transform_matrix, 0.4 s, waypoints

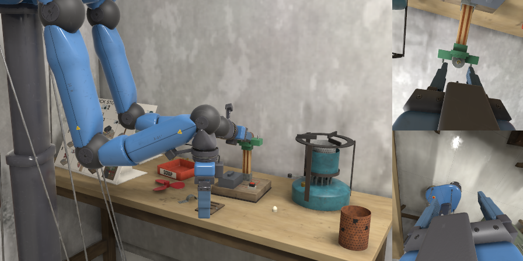R 445 -293 210, 0 0 -100, 0 -100 0, 94. L 576 332 235, 41 84 -35, -90 44 -1, 48. Base. Camera 464 -1361 666, -4 97 -24, 100 4 0
right matrix: 1.000 0.000 0.002 0.445 0.000 -1.000 -0.001 -0.293 0.002 0.001 -1.000 0.210; gripper: 0.094
left matrix: -0.148 -0.900 0.411 0.576 -0.319 0.437 0.841 0.332 -0.936 -0.006 -0.352 0.235; gripper: 0.048
base: 0.000 0.000 0.000

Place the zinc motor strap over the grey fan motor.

right matrix: 1.000 0.000 0.002 0.444 0.000 -1.000 -0.001 -0.293 0.002 0.001 -1.000 0.210
left matrix: -0.032 -0.909 0.415 0.511 -0.492 0.376 0.786 0.316 -0.870 -0.179 -0.459 0.246; gripper: 0.062
